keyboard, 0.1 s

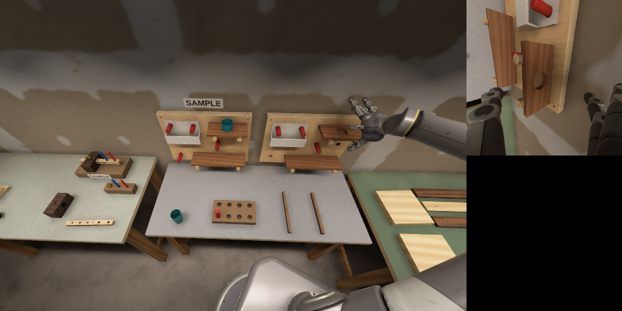R 548 550 620, 3 70 72, 3 -72 70, 152, tips 0 -92 176, 30 124 157, 0 90 178, -30 125 157. Base. Head 28 50. Camera 1045, 0 77 64, 100 0 0

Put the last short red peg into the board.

> a8 f4 s3 e1 x16 thumb 0 3 0 middle 0 -3 0
